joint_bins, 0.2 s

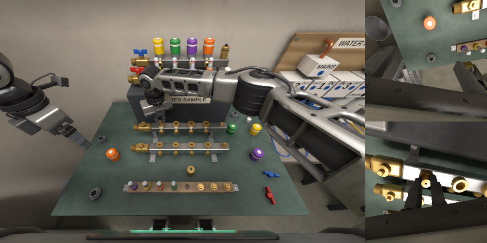R joints 80 -8 -94 60 83 -83 43, 462 98 919, 1 0 -100, 43 -90 0, 16. L joints 98 85 -94 131 94 -93 21, 310 325 1028, 0 0 -100, -42 -91 0, 110. Torso joints 462. Base. Head 0 50. Camera 117 0 1330, 64 0 -77, 0 -100 0

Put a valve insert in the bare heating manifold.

129 128 129 128 128 127 128 0 128 128 128 128 128 128 128 255 128 128 128 128 128 128
